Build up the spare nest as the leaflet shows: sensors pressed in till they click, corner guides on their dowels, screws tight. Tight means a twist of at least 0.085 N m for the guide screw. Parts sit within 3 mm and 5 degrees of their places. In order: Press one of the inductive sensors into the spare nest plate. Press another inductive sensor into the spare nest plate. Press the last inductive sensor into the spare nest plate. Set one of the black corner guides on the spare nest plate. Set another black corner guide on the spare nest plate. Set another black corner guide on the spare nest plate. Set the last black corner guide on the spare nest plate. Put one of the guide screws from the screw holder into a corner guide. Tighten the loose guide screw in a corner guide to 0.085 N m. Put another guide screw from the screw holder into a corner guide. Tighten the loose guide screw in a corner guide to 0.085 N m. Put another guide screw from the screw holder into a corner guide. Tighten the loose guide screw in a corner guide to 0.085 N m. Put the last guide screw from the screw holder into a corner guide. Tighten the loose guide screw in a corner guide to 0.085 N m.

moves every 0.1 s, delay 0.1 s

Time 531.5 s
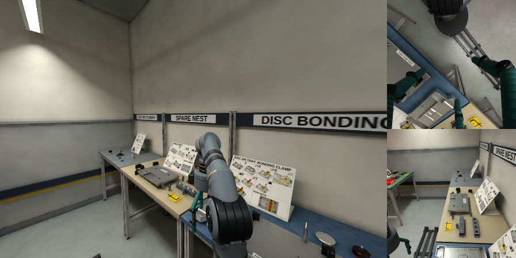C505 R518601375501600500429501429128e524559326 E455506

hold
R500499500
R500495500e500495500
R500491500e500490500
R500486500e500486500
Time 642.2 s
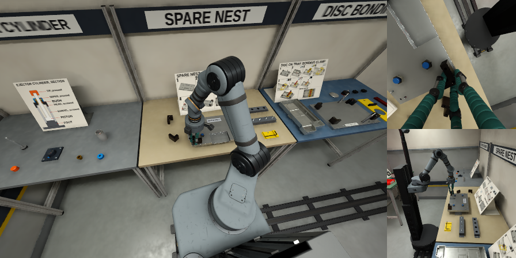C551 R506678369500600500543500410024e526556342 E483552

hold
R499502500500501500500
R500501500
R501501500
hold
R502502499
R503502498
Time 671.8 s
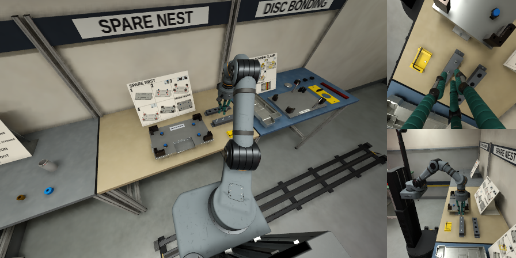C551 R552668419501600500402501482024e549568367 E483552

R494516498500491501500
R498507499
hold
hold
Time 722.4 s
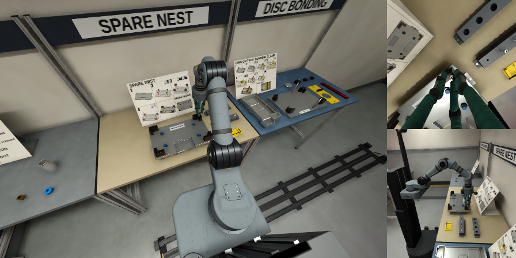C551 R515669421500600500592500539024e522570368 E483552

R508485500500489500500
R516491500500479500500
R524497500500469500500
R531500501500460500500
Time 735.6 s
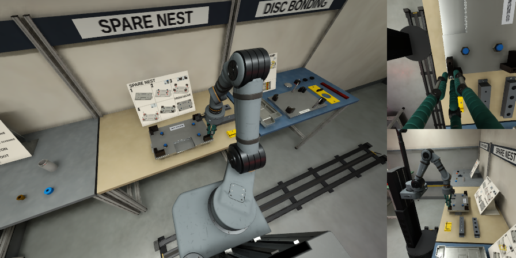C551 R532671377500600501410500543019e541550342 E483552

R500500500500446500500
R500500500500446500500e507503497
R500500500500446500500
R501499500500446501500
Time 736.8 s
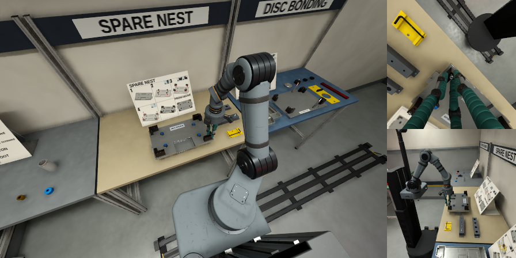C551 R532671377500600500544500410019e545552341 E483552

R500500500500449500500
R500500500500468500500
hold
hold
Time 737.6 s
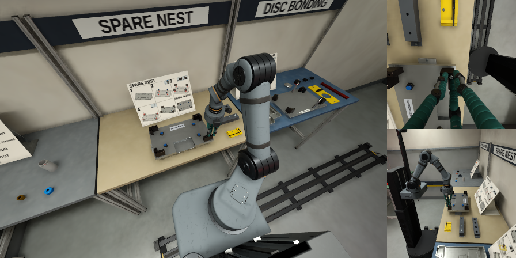C551 R532670377501600500590499457018e545552341 E483552

R500500500500546500500
R500500499500555500500
R500500500500556500500
R500500500500556500500
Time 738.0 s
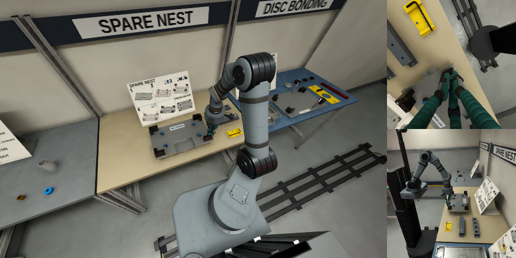C551 R532671377500600500549500413009e544552341 E483552

R500500500500555500500
R500500500500555500500e501500499
R500500500500556500500
R500500500500556501500
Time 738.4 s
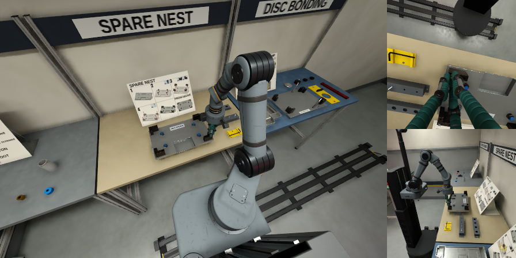C551 R532671377500600500478500403009e544552341 E483552

R500500500500555500500
R500500500500555500500
R500500500500556500500
R500500500500556500500
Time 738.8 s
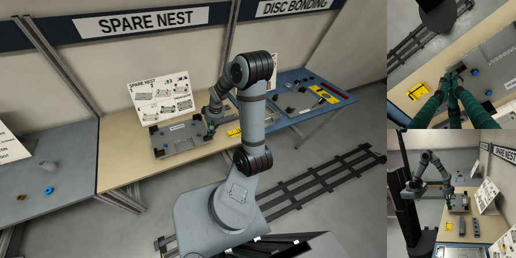C551 R532671377500600500408500462009e543551341 E483552

R500500500500555500500
R500500500500555500500
R500500500500556500500
R500500500500556500500
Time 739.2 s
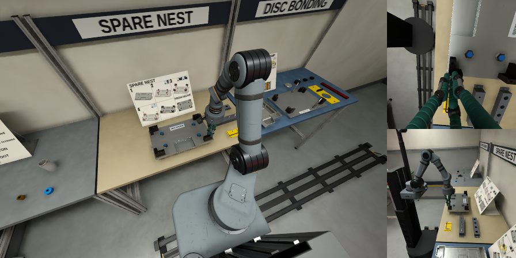C551 R532671377500600500410500544009e542550342 E483552

R500500500500553500500
R500500500500540500500
R500500500500526500500
R500500500500519500500
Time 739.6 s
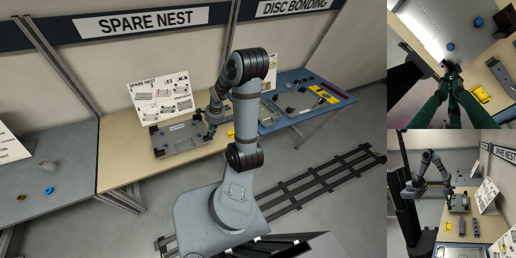C551 R532671377500600500464500593009e540549343 E483552

R500500500500518500500
R500500500500518500500
R500500500500518500500
R500500500500518500500
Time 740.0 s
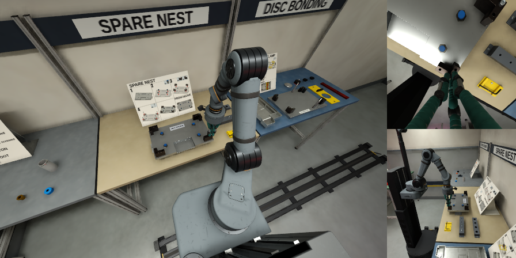C551 R532671377500600500489500599009e539549343 E483552

R500500500500518500500
R500500500500518500500
R500500500500518500500
R500500500500518500500
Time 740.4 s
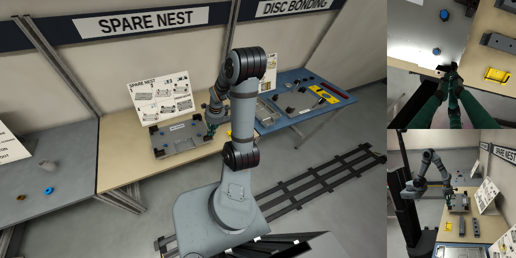C551 R532671377500600500517500599009e539549343 E483552

R500500500500518500500e501501499
R500500500500519500500
R500500500500518500500
R500500500500518499500
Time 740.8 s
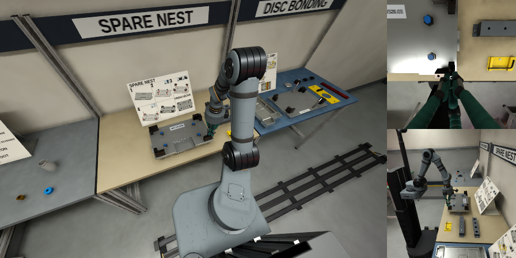C551 R532670377500600500547500588009e538549343 E483552

R500500500500518500500
R500500500500518500500
R500500500500521500500
R500500500500534500500
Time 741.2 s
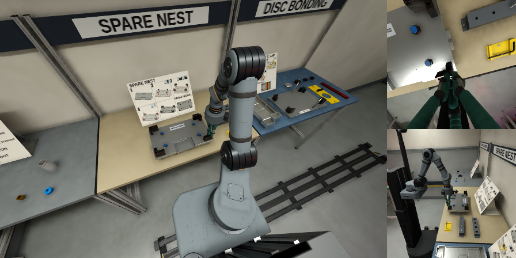C551 R532670377500600500570500572009e537549343 E483552

R500500500500544500500
R500500500500530500500
R500500500500511500500
hold
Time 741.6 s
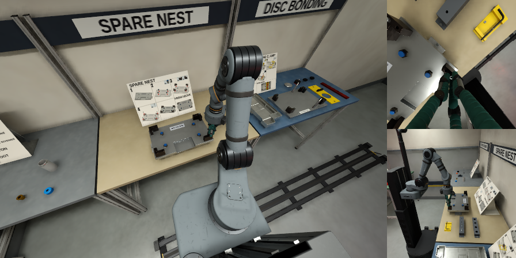C551 R532670376500600500596500530009e536548343 E483552

hold
R500500500500495500514
R500500500500488500510
R500499500500471500500
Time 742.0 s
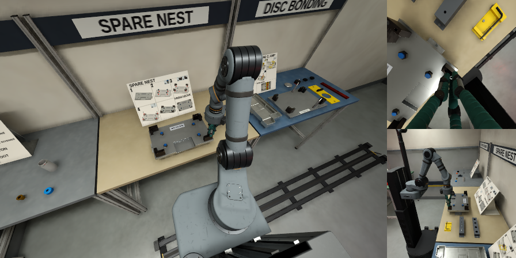C551 R532670376500600500596500529009e536548343 E483552

R500499500500454500500
R501500500500447500500
R501501500500446500500
R500500500500446500500
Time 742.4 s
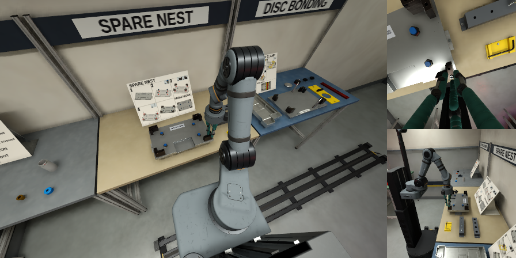C551 R532670377500600500569499572019e537549343 E483552

R500500500500446500500e508502499
R500500500500445500500
R500500500500446501500
R499500500500446501500
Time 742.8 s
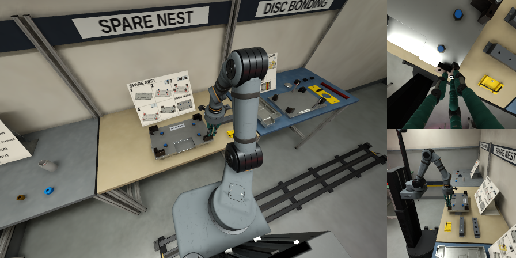C551 R532671377501600501483500599019e540549342 E483552

R499500500500446500500
R500499500500446500500
R501499500499446500500
R500500500499446500500
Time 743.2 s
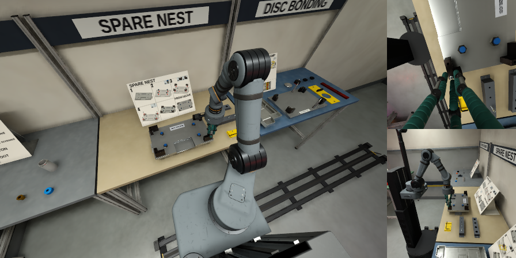C551 R532670377501600501416500555019e541550342 E483552

R500501500500446500500
R500500500500446501500
R500500500500446500500
R500500500500446500500
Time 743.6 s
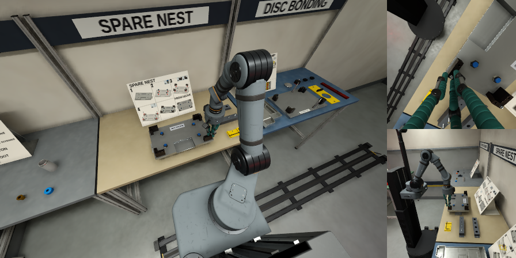C551 R532670377500600500403500476019e543550341 E483552

R500500500500445500500
R500500500500446500500
R500500500499446500500
R500500500499446500500
